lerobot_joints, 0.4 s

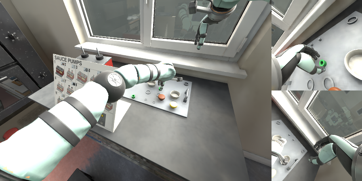R joints 131 48 -97 68 119 -86 79, 660 -120 321, 0 0 -100, 99 -10 0, 33, tips 13 17 104, 20 62 105, 5 63 105. L joints 108 11 -111 36 105 -62 86, 714 -2 39, 0 0 -100, -98 -20 0, 34, tips 13 -16 105, 20 -63 105, 5 -63 105. Torso joints 181. Base. Head 13 31. Camera 190 20 483, 70 19 -68, 22 -97 -5
{"right_j1.pos": 130.7, "right_j2.pos": 48.3, "right_j3.pos": -96.6, "right_j4.pos": 68.1, "right_j5.pos": 118.6, "right_j6.pos": -85.8, "right_j7.pos": 78.7, "right_grip.pos": 41, "right_thumb_x.pos": 12.8, "right_thumb_y.pos": 16.6, "right_thumb_z.pos": 104.2, "right_index_x.pos": 19.7, "right_index_y.pos": 62.2, "right_index_z.pos": 105.3, "right_middle_x.pos": 5.5, "right_middle_y.pos": 62.7, "right_middle_z.pos": 105.3, "left_j1.pos": 108.2, "left_j2.pos": 11.2, "left_j3.pos": -111.2, "left_j4.pos": 36.4, "left_j5.pos": 105.0, "left_j6.pos": -61.9, "left_j7.pos": 86.5, "left_grip.pos": 42, "left_thumb_x.pos": 12.6, "left_thumb_y.pos": -16.0, "left_thumb_z.pos": 104.8, "left_index_x.pos": 19.9, "left_index_y.pos": -62.5, "left_index_z.pos": 105.4, "left_middle_x.pos": 5.3, "left_middle_y.pos": -62.5, "left_middle_z.pos": 105.0, "t1.pos": 181.2, "forward.pos": 0.0, "left.pos": 0.0, "turn_left.pos": 0.0, "pan.pos": 13.1, "tilt.pos": 31.5}

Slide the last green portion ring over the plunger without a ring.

{"right_j1.pos": 130.7, "right_j2.pos": 48.3, "right_j3.pos": -96.6, "right_j4.pos": 68.1, "right_j5.pos": 118.6, "right_j6.pos": -85.8, "right_j7.pos": 78.7, "right_grip.pos": 41, "right_thumb_x.pos": 12.7, "right_thumb_y.pos": 16.9, "right_thumb_z.pos": 104.3, "right_index_x.pos": 19.7, "right_index_y.pos": 62.4, "right_index_z.pos": 105.3, "right_middle_x.pos": 5.5, "right_middle_y.pos": 62.9, "right_middle_z.pos": 105.3, "left_j1.pos": 106.6, "left_j2.pos": 9.6, "left_j3.pos": -111.6, "left_j4.pos": 34.3, "left_j5.pos": 103.7, "left_j6.pos": -61.1, "left_j7.pos": 86.9, "left_grip.pos": 28, "left_thumb_x.pos": 12.6, "left_thumb_y.pos": -22.0, "left_thumb_z.pos": 104.8, "left_index_x.pos": 19.9, "left_index_y.pos": -57.5, "left_index_z.pos": 105.4, "left_middle_x.pos": 5.3, "left_middle_y.pos": -57.5, "left_middle_z.pos": 105.0, "t1.pos": 181.3, "forward.pos": 0.3, "left.pos": -0.1, "turn_left.pos": 0.0, "pan.pos": 13.1, "tilt.pos": 31.5}
